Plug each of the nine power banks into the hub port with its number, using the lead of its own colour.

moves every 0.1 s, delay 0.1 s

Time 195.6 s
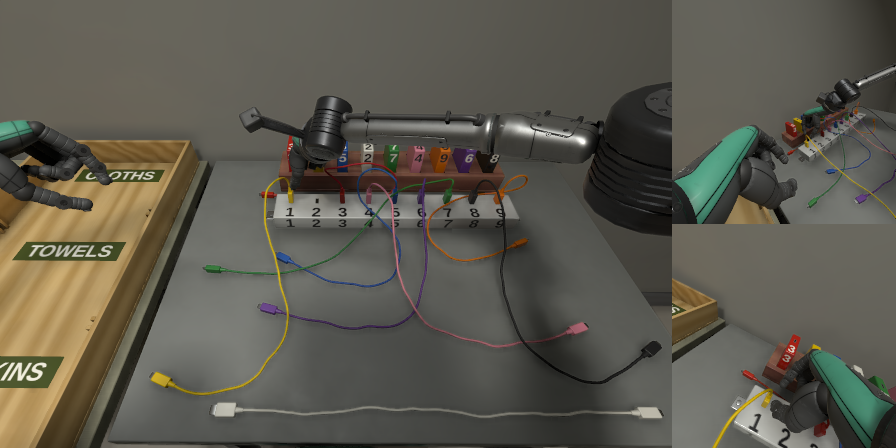C549 R481600371472596503499497600012t517529624i515567626m507544565r490542557l478540552e567536300 L424569327558581503465527410013t515473624i515434625m506456574r490460566l479461560e371526223 E500544

R522464470502496503500m500500503e543482488
R526474461502496505500m500500502r500500502l501499504e548488483
R531481458502495505500t499500500i499499500l500500502
R536484461502494505500m500500502r500500502
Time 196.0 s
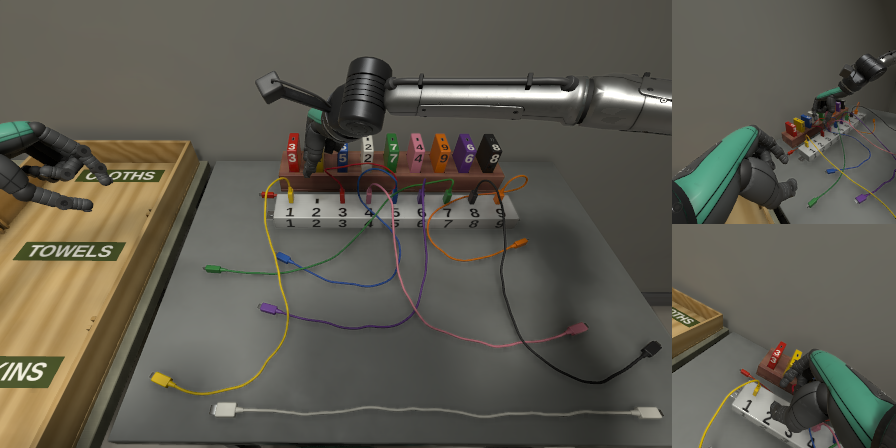C549 R492583357468594505493493600012t516528624i516567625m507543570r490541562l479539559e589528293 L424569327558581502465527410013t515473624i515434625m506456574r490460566l479461560e371526223 E500544

R543488468502494505500m500500502r500500502l500500501
R548490475502494505500m500500502r500500502
R552492480502494505500m499500502r500500502e547500454
R553493483502495505500m499500502e544499449
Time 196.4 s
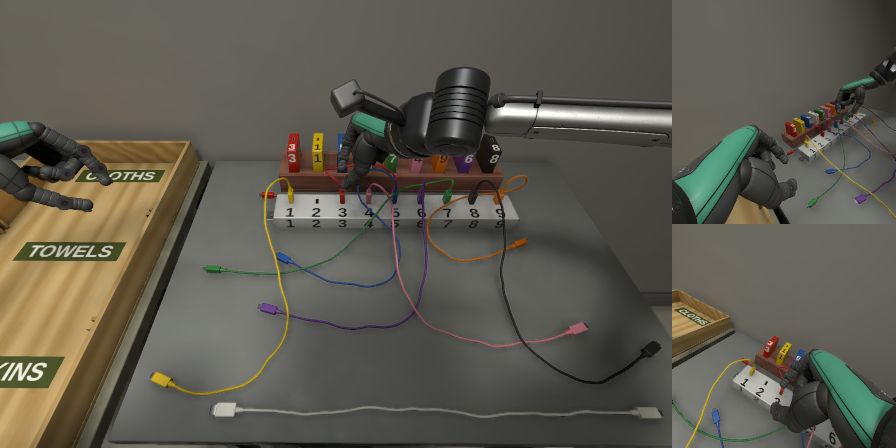C549 R507579346462592506487488598012t515527624i515567625m507543572r490541564l479539560e605528281 L424569327558581503465527410013t515473624i515434625m506456574r490460566l479461560e371526223 E500544

R553493484502495505500
R553493484502495505500m500501501
R553493485502495505500r500499501
R553493485502495504500
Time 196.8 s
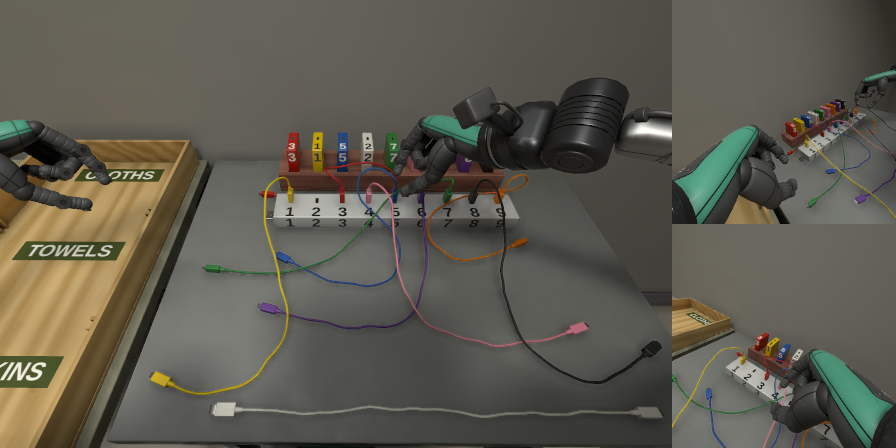C549 R528575339455589506481484597012t515527624i515567625m506543574r490541566l479539560e621529259 L424568327558581503465527410013t515473624i515434625m506456574r490460566l479461560e371526223 E500544

R553493485502495504500
R553493485502495505500
R553493485502495505500
R553492485502495504500
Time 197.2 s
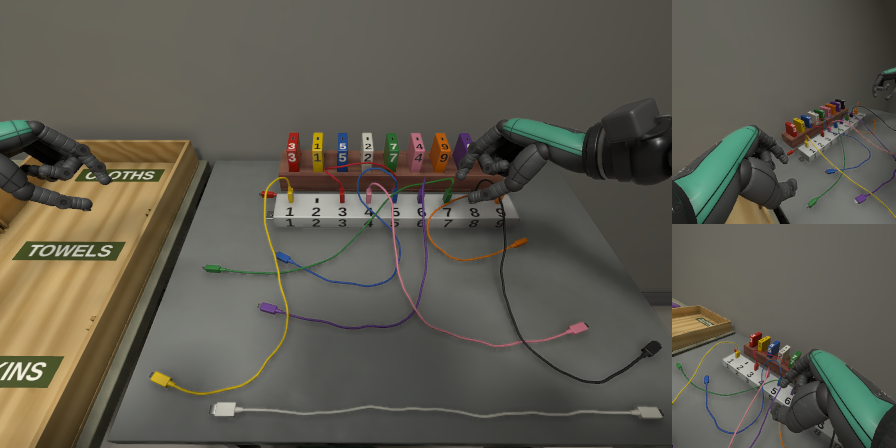C549 R550572332449586506476479595012t515527624i515567625m506544574r490540566l479539560e627531236 L424568327558581503465527410013t515473624i515434625m506456574r490460566l479461560e371526223 E500544

R552493485503494504500
R548494486503495504500e498508471 Le500500501
R537495489502496503500e497508480
R524496493501497502500
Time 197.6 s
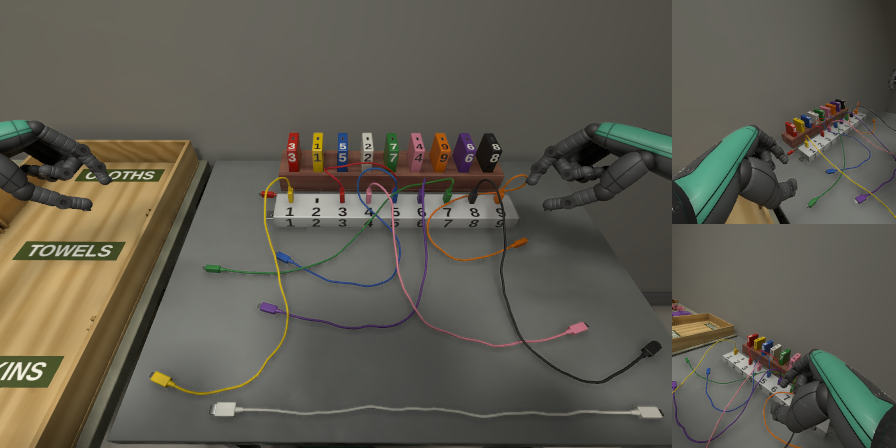C549 R571569326444583507471473592012t515527624i515567625m506544574r490540566l479539560e627534220 L424568327558581503465527410013t515473624i515434625m506456574r490460566l479461560e371526223 E500544

R512498497500498501500
hold
hold
hold
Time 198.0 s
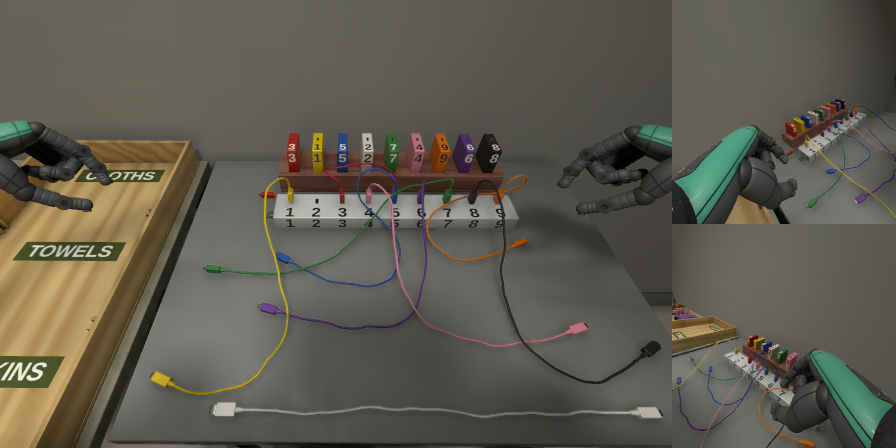C549 R578569324442582506469472591012t515527624i515567625m506544574r490540566l479539560e627535217 L424569327558582503465527410013t515473624i515434625m506456574r490460566l479461560e371526223 E500544

R500499500 L500499500
R500493499e500488500 L500493499e500493500
R500485499e501473500 L500484499e500483499
R500476499e501461500 L500476499501500500500e500472500
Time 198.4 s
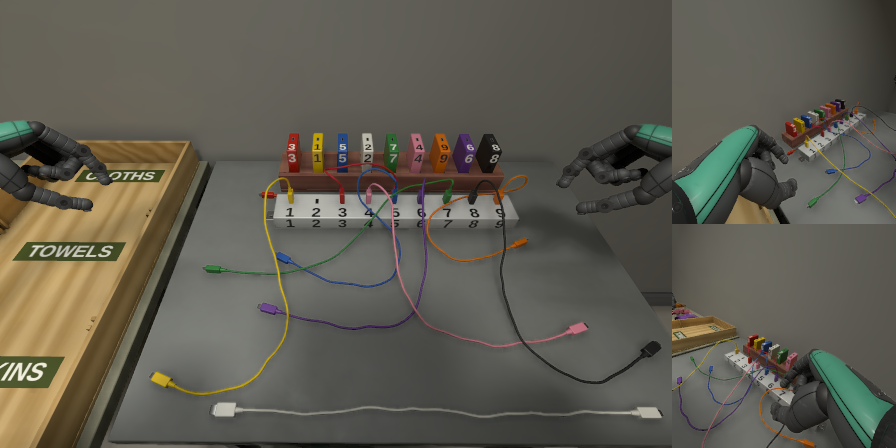C548 R578568324443582505469472591012t515527624i515567625m506544574r490540566l479539560e627535217 L424569327558581502465527410013t515473624i515434625m506456574r490460566l479461560e371526223 E500544

R500475499e501460501 L500475499e500470501
R500475500e501462502 L500475500e500471501
R500480501e500467502 L500479501e500475502
R500487501e500476502 L500487501e500482502
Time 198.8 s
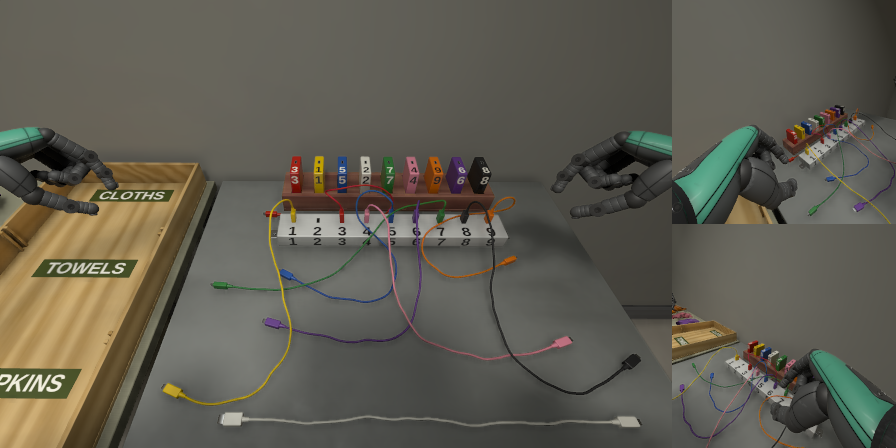C546 R578569327442582506469472591012t515527624i515567625m506544574r490540566l479539560e627530221 L424569331558581503465528410013t515473624i515434625m506456574r490460566l479461560e371526227 E500544

R500496501e500488502 L500496501499500500500e500492502
hold
hold
hold
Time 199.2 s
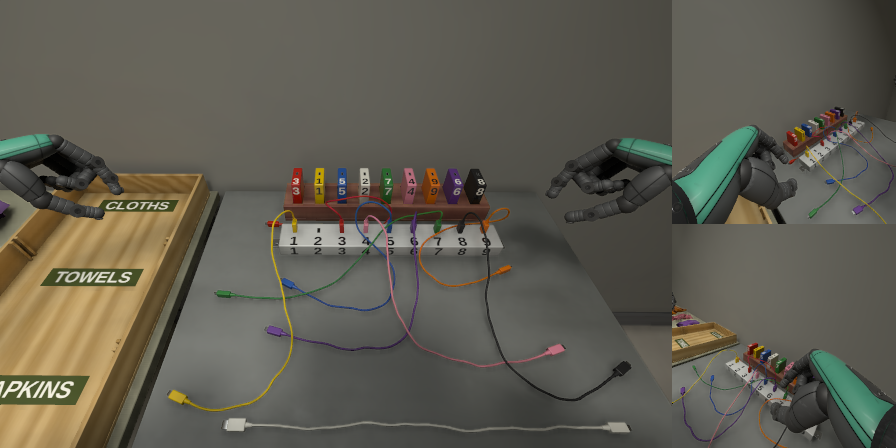C546 R578570329442582505469472591012t515527624i515567625m506544574r490540566l479539560e627528223 L424570332558581502466527410013t515473624i515434625m506456574r490460566l479461560e371525229 E500544

hold
E496503
E484516
E469531
